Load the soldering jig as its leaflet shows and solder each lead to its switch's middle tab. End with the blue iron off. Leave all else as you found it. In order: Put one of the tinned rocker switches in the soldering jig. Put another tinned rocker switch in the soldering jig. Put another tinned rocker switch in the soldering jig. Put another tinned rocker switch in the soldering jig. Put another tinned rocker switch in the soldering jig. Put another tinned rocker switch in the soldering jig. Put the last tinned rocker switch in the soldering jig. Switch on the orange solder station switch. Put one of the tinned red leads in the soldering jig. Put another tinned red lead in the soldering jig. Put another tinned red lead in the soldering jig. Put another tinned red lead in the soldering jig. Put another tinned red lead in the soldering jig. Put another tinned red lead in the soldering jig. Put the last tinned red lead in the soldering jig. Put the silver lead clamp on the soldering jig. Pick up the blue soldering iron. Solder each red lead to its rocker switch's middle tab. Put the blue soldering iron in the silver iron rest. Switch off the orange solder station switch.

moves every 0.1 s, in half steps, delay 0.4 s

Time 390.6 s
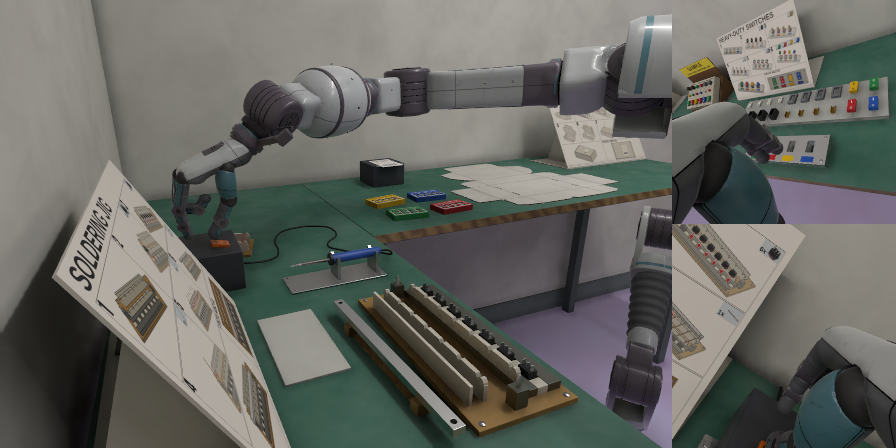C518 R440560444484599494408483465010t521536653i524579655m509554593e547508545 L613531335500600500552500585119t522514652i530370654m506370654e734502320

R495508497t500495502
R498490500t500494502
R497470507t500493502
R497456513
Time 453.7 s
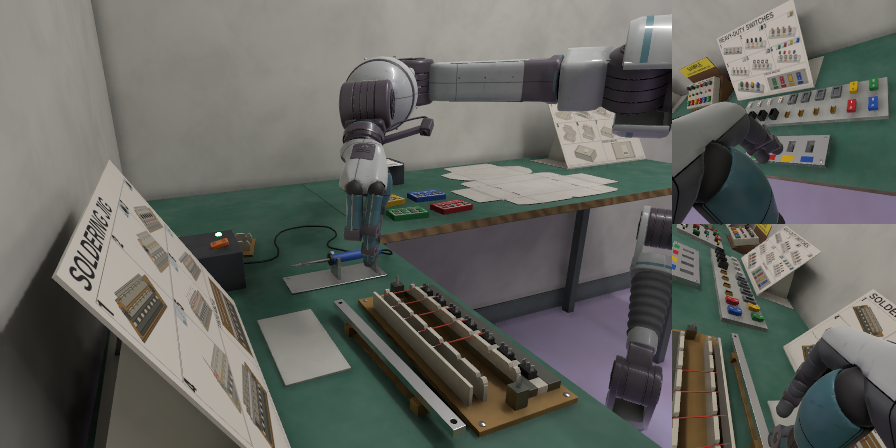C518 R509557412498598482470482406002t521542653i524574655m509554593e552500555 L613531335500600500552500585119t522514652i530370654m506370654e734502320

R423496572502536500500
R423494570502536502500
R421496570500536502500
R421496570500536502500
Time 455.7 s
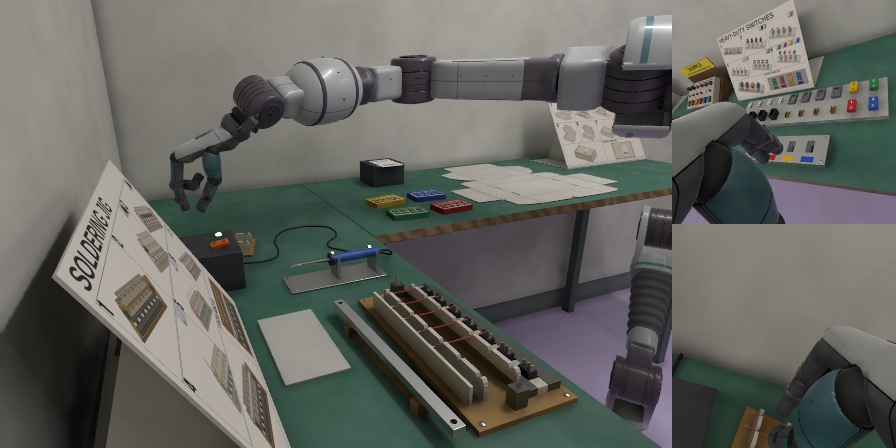C518 R424558483484599495401484499002t521542653i524574655m509554593e552501554 L613530335500600500552500585119t522514652i530370654m506370654e733502320

R500542500500500502500
R500522498
hold
hold
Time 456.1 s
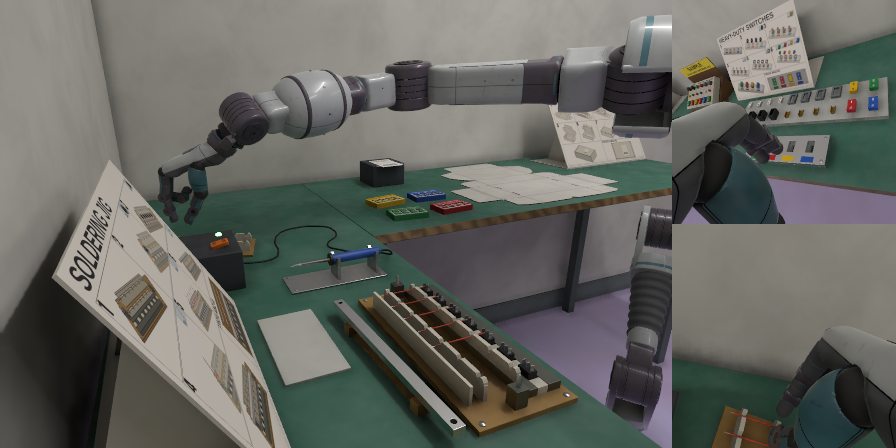C518 R417567487483599498402484509002t521542653i524574655m509554593e549504548 L613531335500600500552500585119t522514652i530370654m506370654e734502320

R502500500
Ri500498500
Rt500503501i500497500
Rt500501500i500498499m500500499
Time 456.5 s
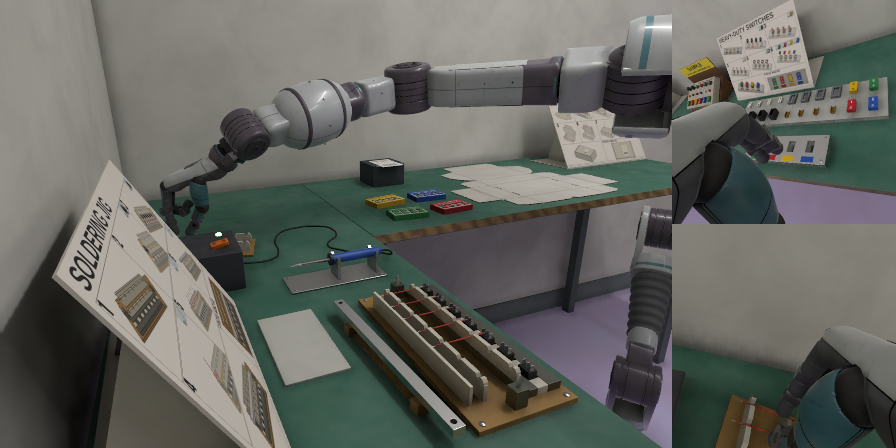C518 R416573487483598498402483509002t521542653i524574655m509554593e548505547 L613531335500600500552500585119t522514652i530370654m506370654e734502320

Rt500500501i500499500m500501500
R500502500t500502500i500499500m500500501
R500514500m500500499
R500526500m500499500
R500532500
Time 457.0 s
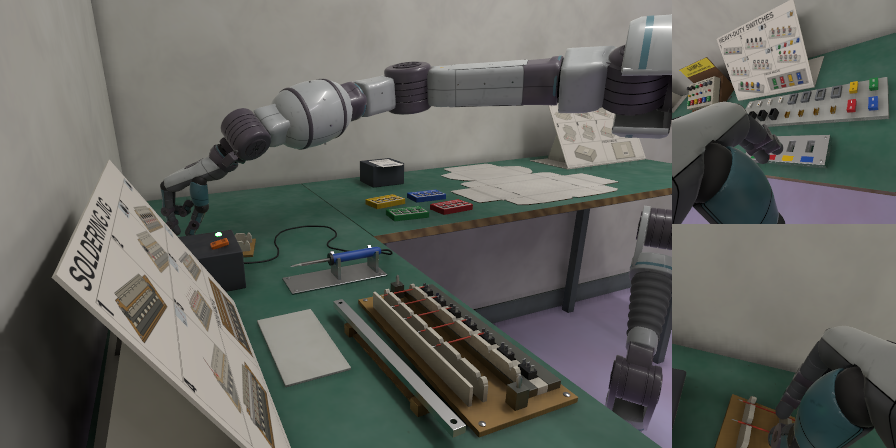C518 R416573487483598498402483509000t521543653i524572655m508554593e548505548 L613531335500600500552500585119t522514652i530370654m506370654e734502320

R500528500500502500500m500500501
R500516500
hold
hold
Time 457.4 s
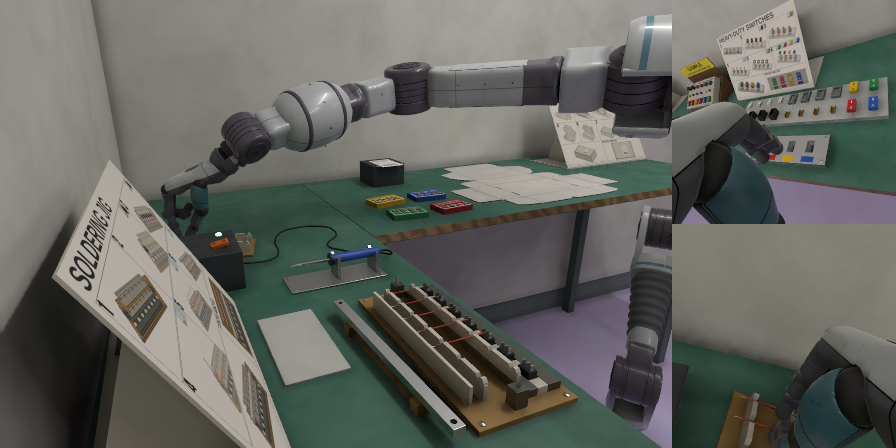C518 R416576487483598498402483509000t522545653i524571655m509554592e548506547 L613530335500600500552500585119t522514652i530370654m506370654e734502320

hold
Rt500502500i500499500
Rt500505500i501496500
Rt500505500
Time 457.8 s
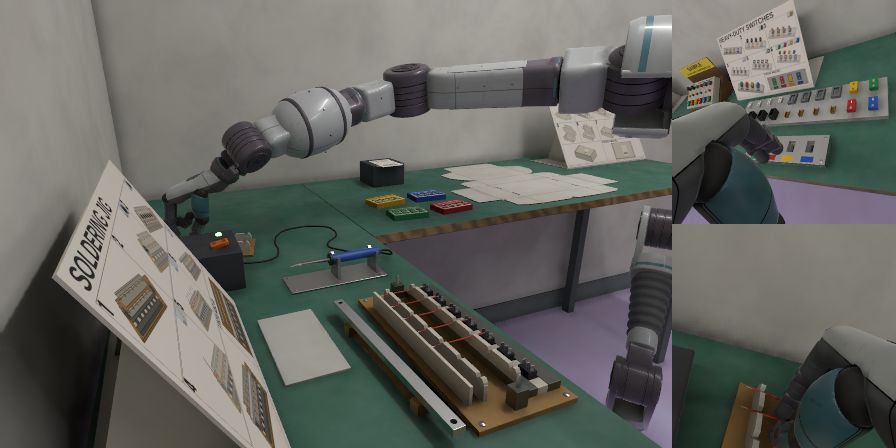C518 R416580487483598498402483510000t521545653i524571655m508554593e548507546 L613531335500600500552500585119t522514652i530370654m506370654e733502320

Rt500505500i501495500
Rt500502499i500499499m500500499
Ri500498499m500500497
hold
Rt500502499m500500497
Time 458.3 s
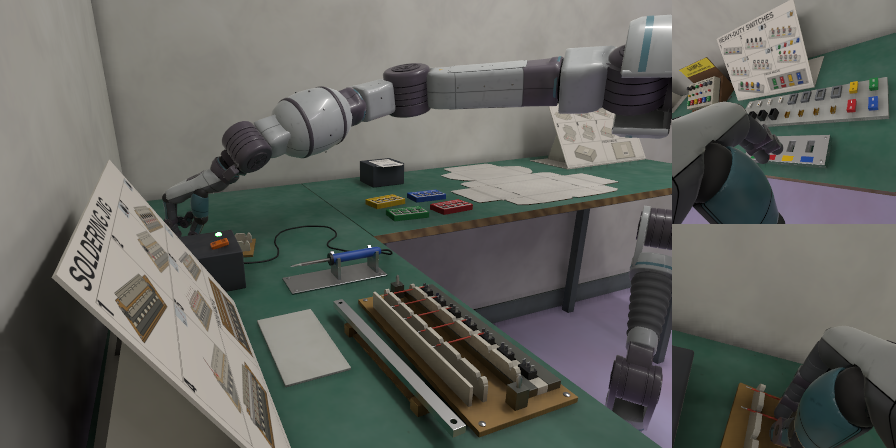C518 R416580487483598498402483510000t522548654i525569655m508554593e548507546 L613531335500600500552500585119t522514652i530370654m506370654e734502320

R500498500m500500498
R500482500
R500462500
R500434500
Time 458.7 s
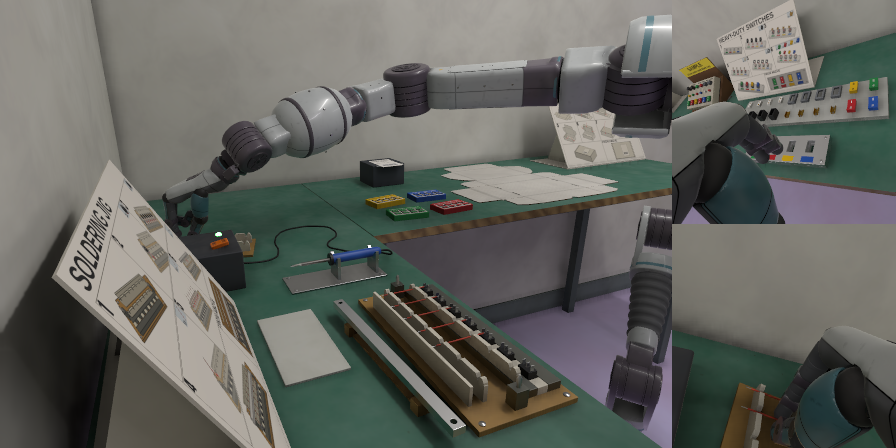C518 R416580487483598498402483510000t521549653i525568655m509554591e548507546 L613531335500600500552500585119t522514652i530370654m506370654e734502320

R503418497
R514420491500494500500
R530436479500488500500
R555458462500480500500
